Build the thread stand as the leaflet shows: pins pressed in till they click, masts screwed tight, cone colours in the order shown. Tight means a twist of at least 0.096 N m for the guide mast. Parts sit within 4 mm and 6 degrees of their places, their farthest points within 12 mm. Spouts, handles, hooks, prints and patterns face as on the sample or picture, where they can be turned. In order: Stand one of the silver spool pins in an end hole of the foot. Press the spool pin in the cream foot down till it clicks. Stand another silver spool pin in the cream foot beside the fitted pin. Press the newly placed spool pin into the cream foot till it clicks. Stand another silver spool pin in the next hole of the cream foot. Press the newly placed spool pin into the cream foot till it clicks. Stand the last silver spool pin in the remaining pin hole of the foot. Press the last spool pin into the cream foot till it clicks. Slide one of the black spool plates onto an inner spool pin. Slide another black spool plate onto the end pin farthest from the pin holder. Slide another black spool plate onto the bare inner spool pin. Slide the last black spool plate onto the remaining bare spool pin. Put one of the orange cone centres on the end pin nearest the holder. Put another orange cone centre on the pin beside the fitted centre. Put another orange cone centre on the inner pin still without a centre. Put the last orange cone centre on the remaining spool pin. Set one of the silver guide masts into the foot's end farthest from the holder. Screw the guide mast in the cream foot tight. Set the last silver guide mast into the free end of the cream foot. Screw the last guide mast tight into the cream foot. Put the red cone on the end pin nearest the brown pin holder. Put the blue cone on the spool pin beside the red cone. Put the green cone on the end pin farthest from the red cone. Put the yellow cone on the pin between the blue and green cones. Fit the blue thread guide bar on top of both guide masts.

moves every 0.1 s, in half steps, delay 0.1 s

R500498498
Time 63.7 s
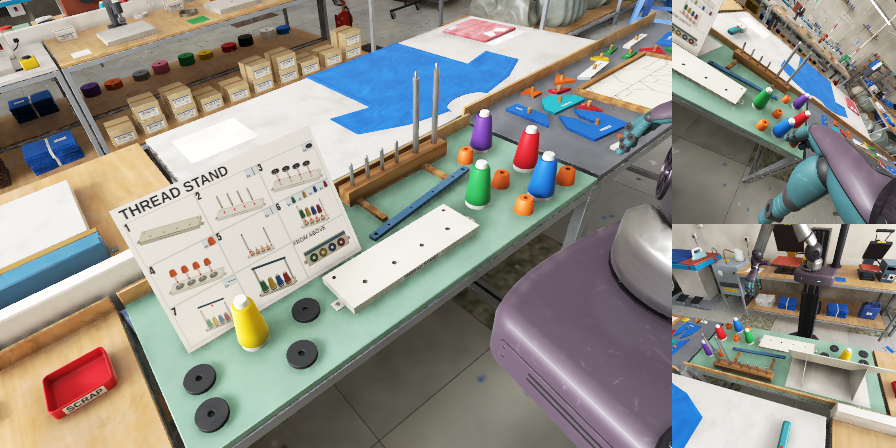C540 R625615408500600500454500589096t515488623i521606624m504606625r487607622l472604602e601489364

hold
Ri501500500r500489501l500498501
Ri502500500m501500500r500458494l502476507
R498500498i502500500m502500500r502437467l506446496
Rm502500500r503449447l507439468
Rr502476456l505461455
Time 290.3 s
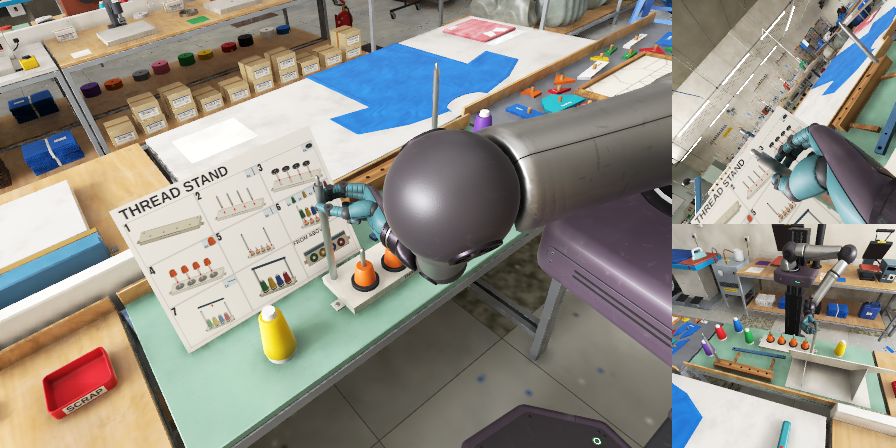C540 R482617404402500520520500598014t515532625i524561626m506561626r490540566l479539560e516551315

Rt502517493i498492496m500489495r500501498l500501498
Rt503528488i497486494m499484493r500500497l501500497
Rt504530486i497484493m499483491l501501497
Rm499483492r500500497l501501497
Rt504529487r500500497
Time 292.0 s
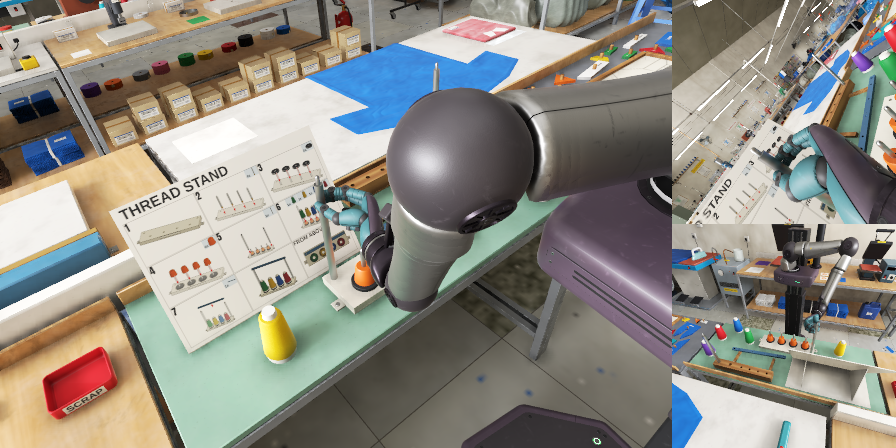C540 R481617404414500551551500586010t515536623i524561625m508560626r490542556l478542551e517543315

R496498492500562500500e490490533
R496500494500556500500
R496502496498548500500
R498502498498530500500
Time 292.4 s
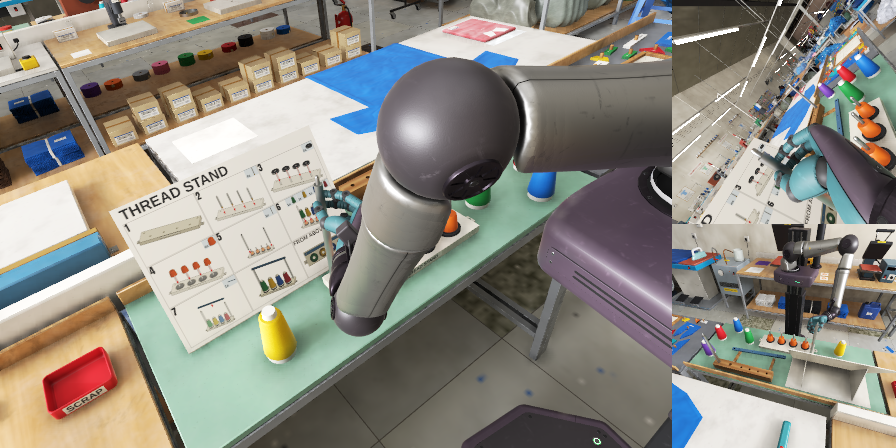C540 R481617403437500577577499563009t514536623i523561625m499560627r490543556l478542551e516540320

hold
R502502502500504500500
Rt503525489i497483493m506480489r500501500
hold
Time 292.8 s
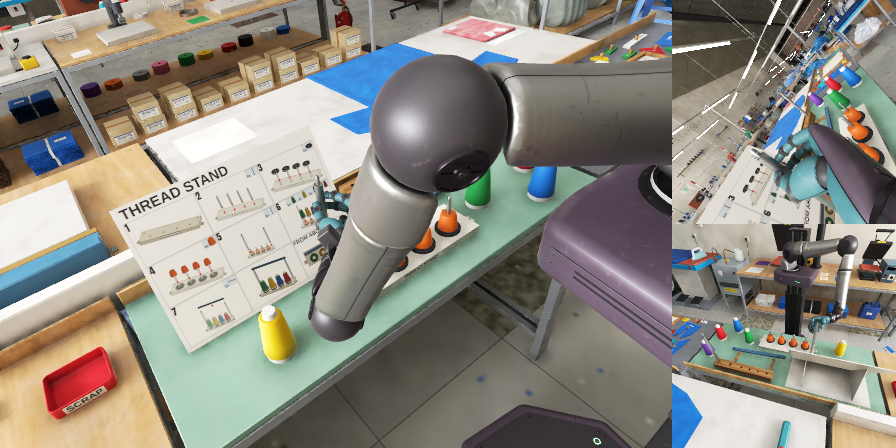C540 R481617403444500583583500556009t515537623i523560625m499560626r490543556l478542551e515540323

Rt502521492i498486495m506481490
R500500504t501508497i500495498m503494497
R500498504t500499500i501501500m499501500r500499500
Rt499497500i500504500m497503500
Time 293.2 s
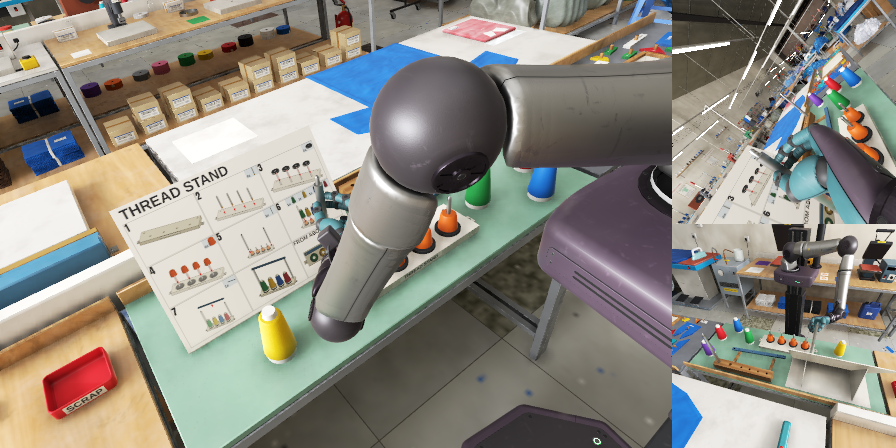C540 R481617403445500583583500555010t515535623i524560625m502560627r490543556l478542551e515541323

R500496504t499496500i500505500m498505500
R502498506500488500500t500490501i500510500m500511499r500499504l500499501
R506500504500474500500t500490501i500507500m502509499r500499504l501498505
R510502505502458502500t501493501m504505499r500497505l500499504
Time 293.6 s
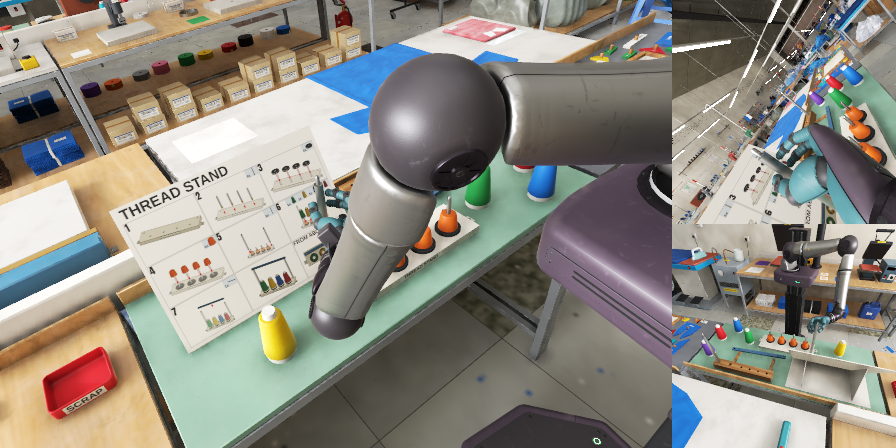C540 R481617404442500581581500558025t514528624i524568625m500569626r490542558l478541551e515540323

R510500507502448502500r500499505l500499503
R510498509500442500500m503499500r500500504l501498503
R510498509500440500500m503499500r500501503l501498503e513530453
R510498509500438500500r500500502
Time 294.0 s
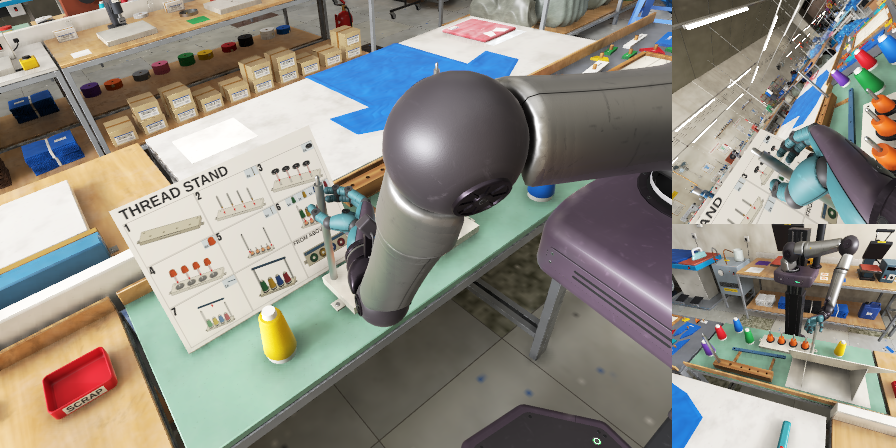C540 R481617404420499560560500580032t515523624i524570625m504571625r490540564l479539556e517541317

R510500509500438500500r500500502
R508500508500446498500l500501501
R506500508498456498500
R504500504498472500500l500501501
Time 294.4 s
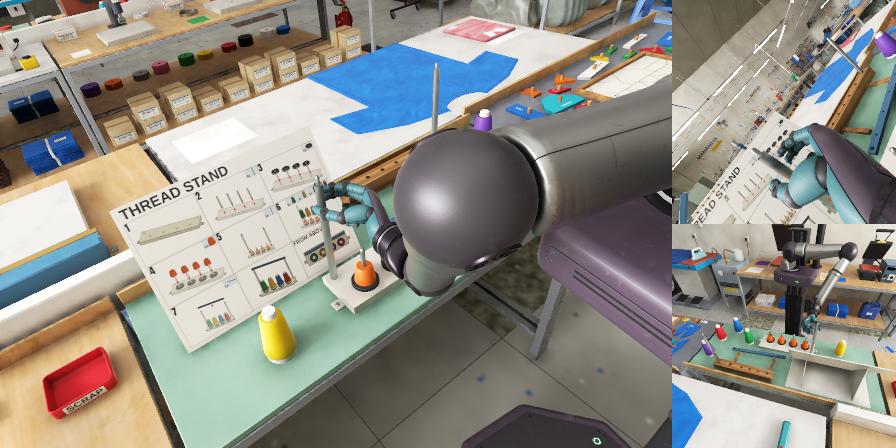C540 R481617404404500528528499596032t515523624i524570625m506570625r490540566l479538558e517549311

Rl500500501
hold
hold
Rt500504500i500496500m500495500
Rt500505500
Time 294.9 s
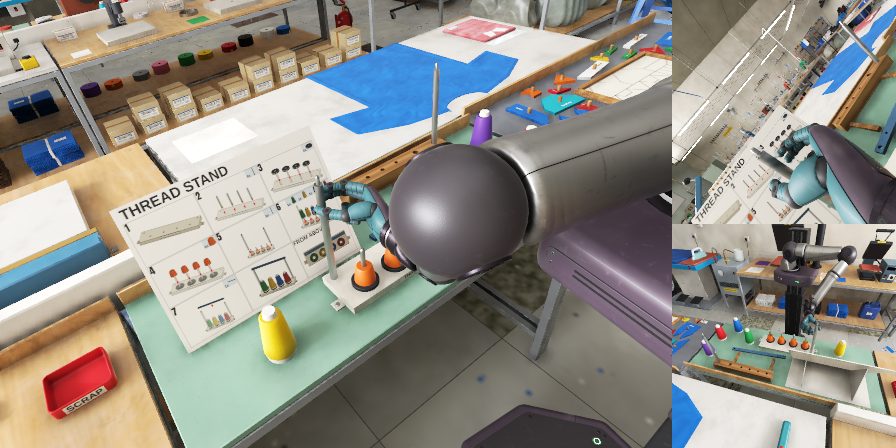C540 R481617404402500520520500598032t515523624i524570625m506570625r490540566l479539559e517553312

Ri500496500m500495500
Rt500504500i500495500m500495500
Rt500504500m500495500
Rt500504500i500495500m500495500
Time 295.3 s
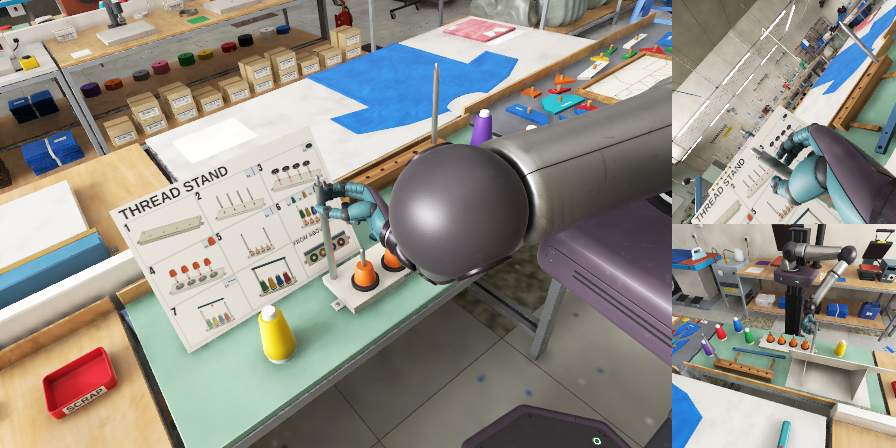C540 R481617404402500520520500598022t515528624i524565625m506564625r490540566l479539559e517553312

Rt500504500i500495500m500494500
Rt500504500i500495500m500500499
Rt500504500i500500499
Rt501510497i499495498m500493497r500500499l500500499
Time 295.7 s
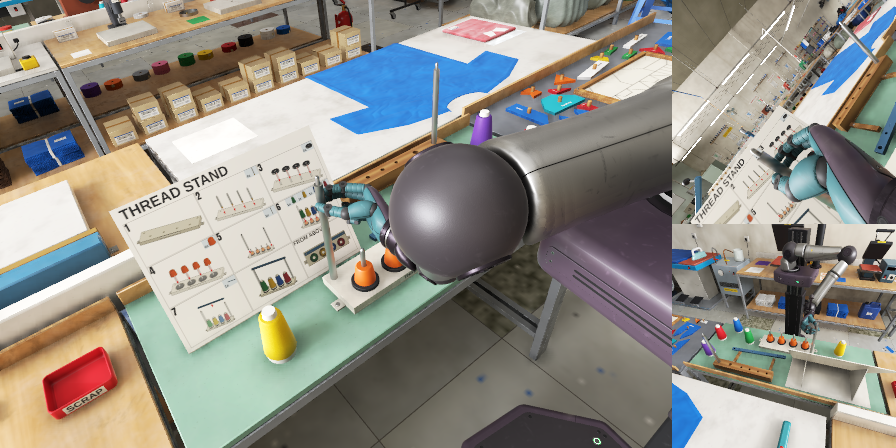C540 R481617404402500520520500598014t515532625i524561626m506561626r490540566l479539559e517553312

Rt502521492i498489496m500486495r500500497l501501498
Rt503530486i497483494m499482492l501501497
Rr500500497
Ri497484494m499483492r500500497l500500498
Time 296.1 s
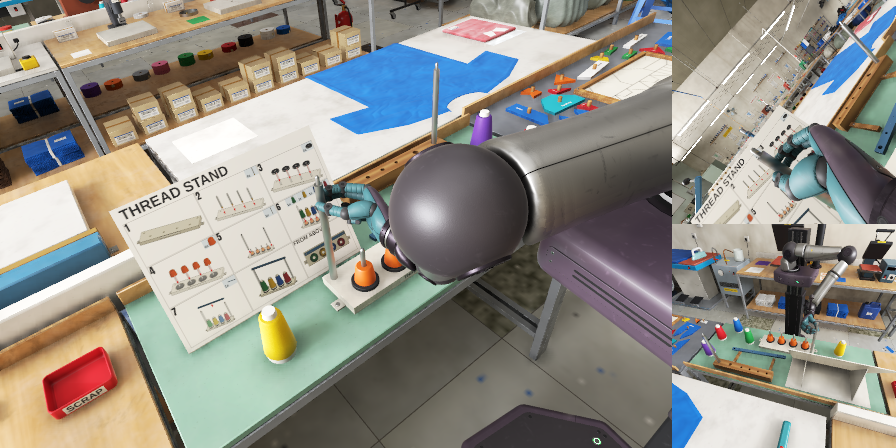C540 R481617404402500520520500598010t515535624i524560625m506560625r490541563l479540557e517553312

Rl500500498
Rr500500497l500500498
hold
Rm497483492r500500497l500501498
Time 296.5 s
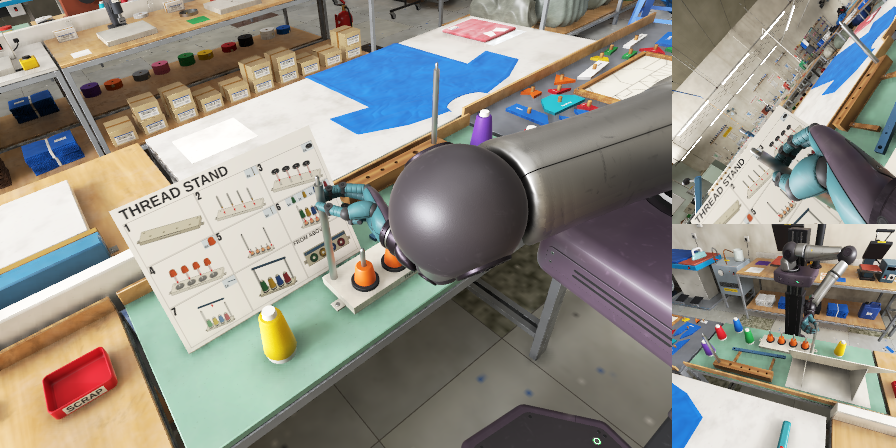C540 R481618404402500520520500598010t516535624i523560625m508560625r491540560l479540554e517553312

hold
R502498498500510500500
R500498496500524500500r499501498l500501498e507476490
R500498492500540500500
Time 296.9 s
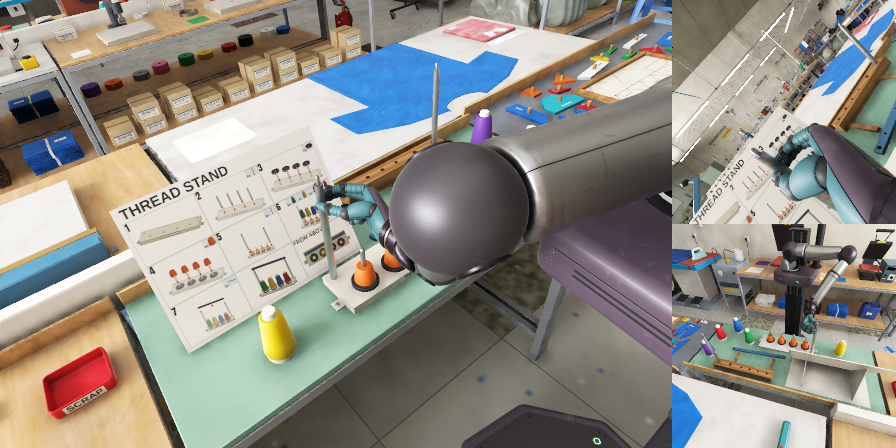C540 R481617404403500523523500597010t516535624i523560625m507559625r491540558l479541553e517553312

R499498490500552500500
R497498490500560500500r500502499
R496498492500562500500
R496498492500562500500i498482493m498481490
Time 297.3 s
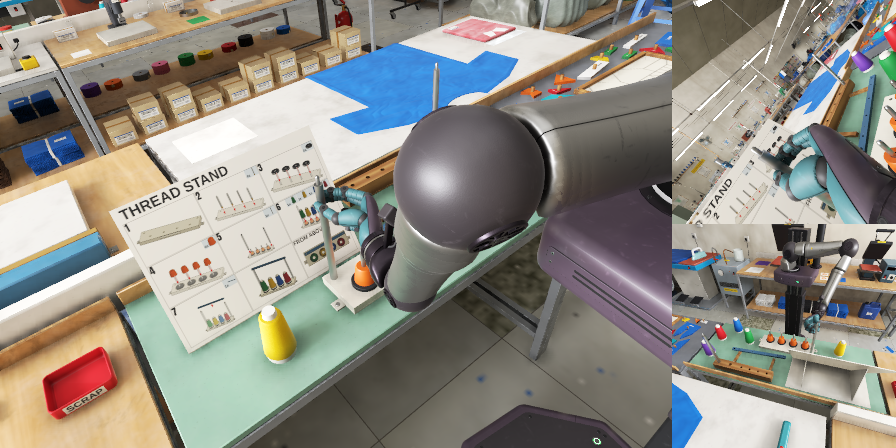C540 R481617404414500551551500586009t515537623i523561626m508561627r490542556l478541551e518545312

R496498494500562500500t503526488i497481492m497480489
R498498496500556500500
R500498496500548500500
R504502496500530500500
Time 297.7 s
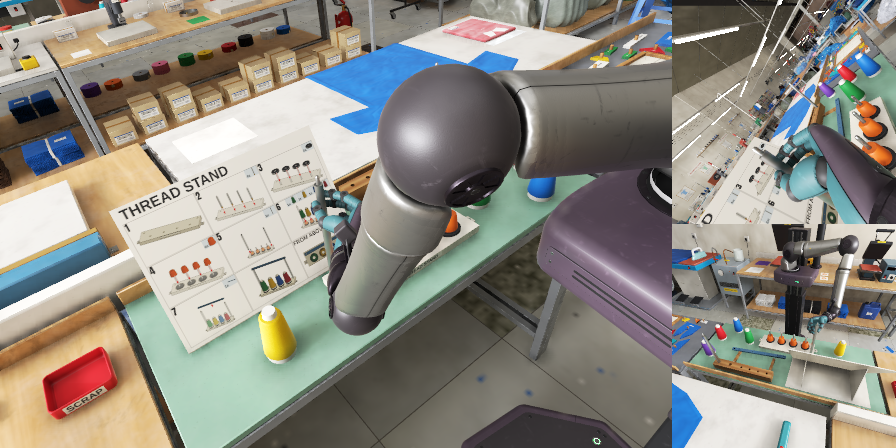C540 R480617404436500577577499564009t514537623i522561626m499561627r490543556l478541551e516541319

R506502498500516500500
R508502496
hold
hold
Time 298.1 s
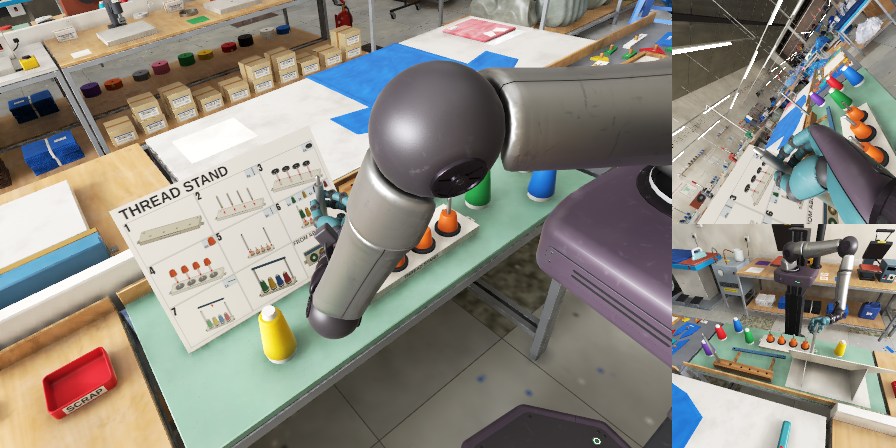C540 R480617404444500583583499556009t514536623i522560625m500559626r490543556l478541551e515541322

Rt502515495i500490497m504488494
R508500496t500501500i500499500m500499500
R508498496t500498500i500502500m499502500
R506494496t500497500i499504500m498504500e502500492
R504480496t500492499i500509499m499510499r500499502l500499501
R504462498t501490500i501509500m502510499r500498504l500499503
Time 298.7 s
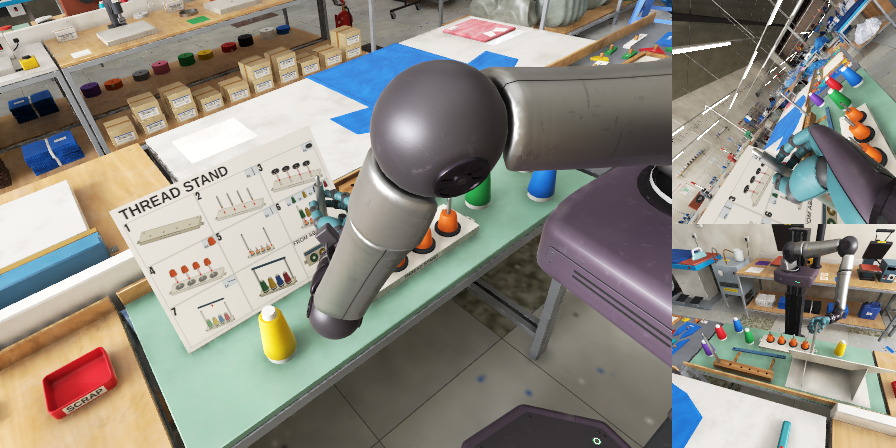C540 R481617404445500583583499555016t514532624i522563626m499563626r490543556l478541551e515541322

R504432500i501506500m504506500r500499503
R504406502t501496501i501502500m505502500r500499506l501499505
R511390515500494494500t500499501e534406496
R520392529503488488500m503500500r500499505l500500503e538408496
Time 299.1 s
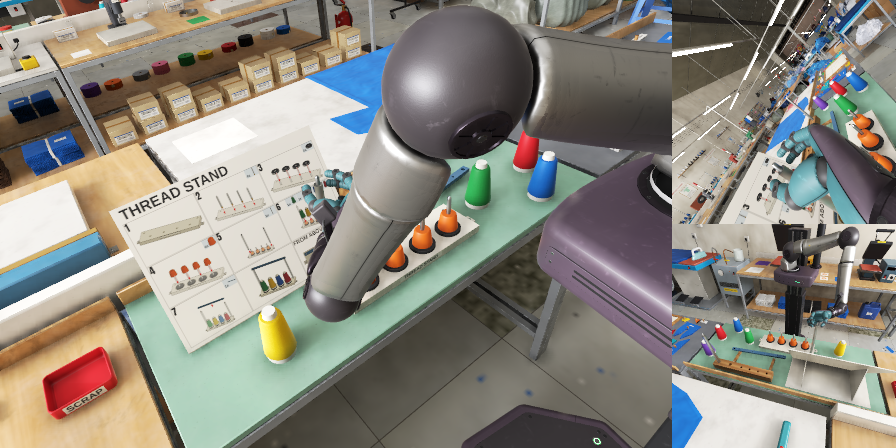C540 R481605404444500583583499556033t515523624i523570625m503571626r490541562l478540556e517532321

R535422550505480478500m502500499r500500502l500500502e530434498
R544456565506474472500r500500502l500500502
R550484573506470468500m501500500
R552492577506470466500m501500500
